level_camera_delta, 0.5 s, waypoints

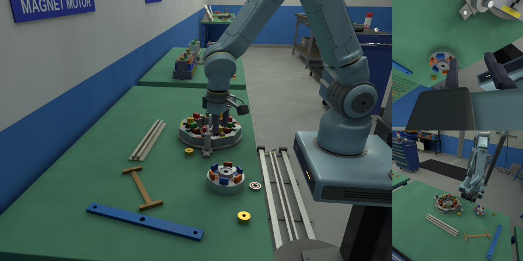R 63 368 794, 0 100 0, 57 0 82, 46. Base. Camera 498, 0 43 90, 100 -1 0

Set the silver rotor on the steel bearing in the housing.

R508544390500515500500
